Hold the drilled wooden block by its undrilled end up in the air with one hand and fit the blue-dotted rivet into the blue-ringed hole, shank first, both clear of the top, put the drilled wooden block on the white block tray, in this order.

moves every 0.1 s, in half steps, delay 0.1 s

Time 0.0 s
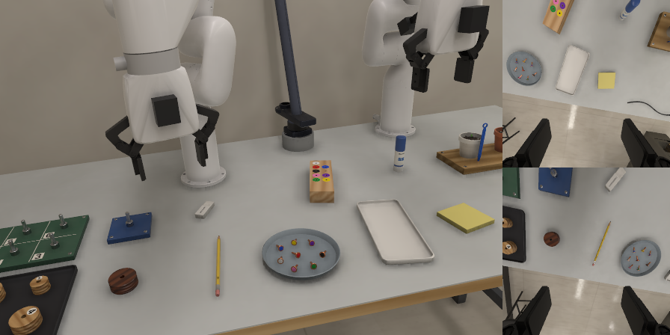C525 R462566390500600500593500538089e470481494 L578547418500600500593500538089e607487520

hold
R504502501500492500500 L498502501500496500500
R510508503502480501491 L495508505498488499500
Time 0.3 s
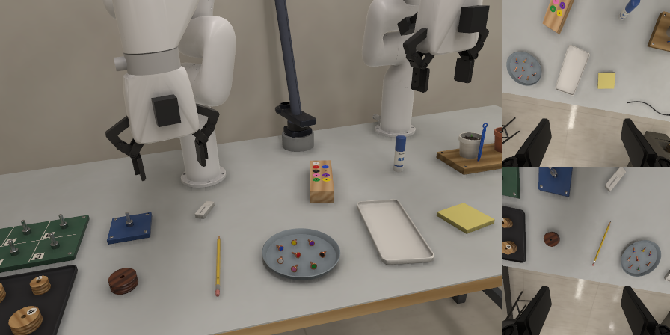C525 R462566390500600500592500539089e470480494 L578547418500600500592500539089e607487520

R521516506503456503500 L489516509498474499500
R531524508503432503483 L484522514497460497500
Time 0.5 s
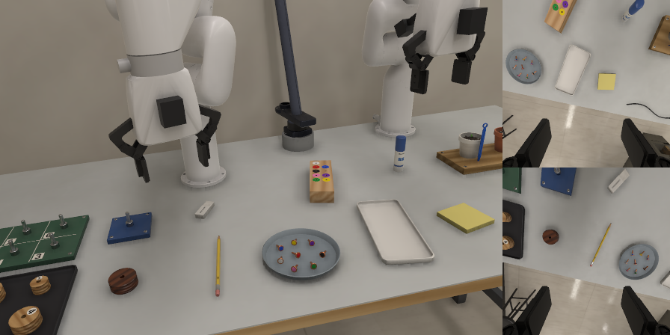C525 R464568390499600501586500552087e469480493 L577549419500600499589500546089e606487522

R541530511505414504500 L480528519497450497500
R542536513505408505484 L475530522495446496500
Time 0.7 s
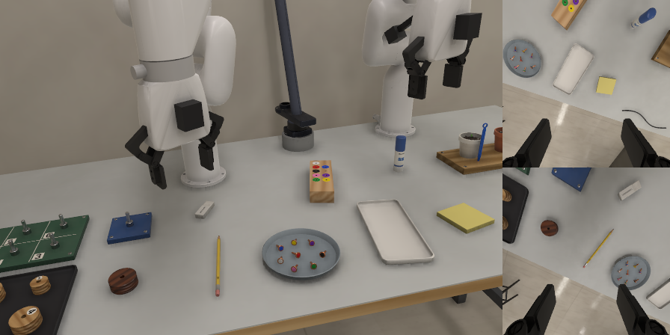C525 R467570391498600502572500569076e469480493 L575551420502600499582500557089e606486522

R544534514502406507500 L478532521495446496500
R544534512502404507489 L478532521495446496497
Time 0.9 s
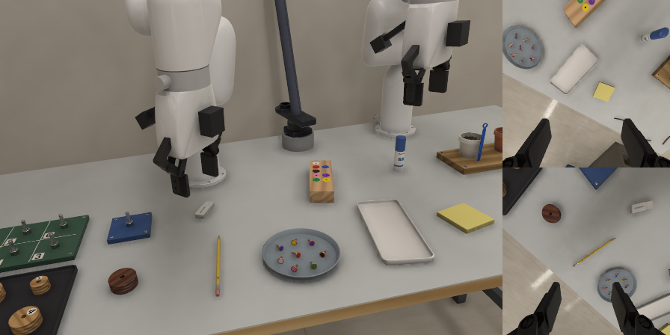C525 R472573393495600503545500589065e467480493 L573554422503600497569500572089e605485524

R542534512502404507500 L477534523497444495500
R544534512500404508489 L478532521497444495496
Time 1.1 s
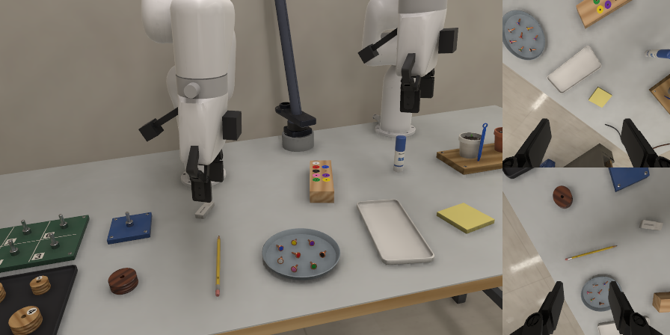C525 R477578394491600501503499600057e466480492 L570558425506600497549500587089e604484527

R544534512496404507500 L475532522497444495500
R544536512496404507488 L477532523498446493500
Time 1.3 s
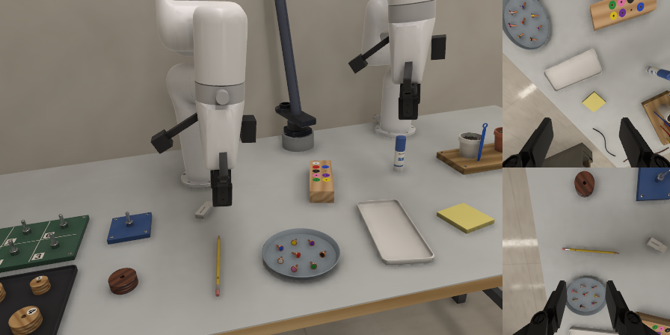C525 R481580395489599498477499597050e466480493 L568561427507600497535500594085e603484527

R545534510496404505500 L478532521500444494500
R547534511495404505488 L475534522499444496500
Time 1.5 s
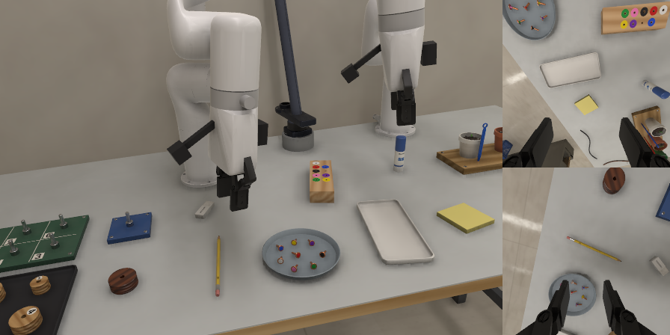C525 R485584396488599493445500584043e466480494 L566564429511599498516500599085e602484527

R544534512493404504500 L478534521499444496500
R546536513493404502489 L475532522502444494497
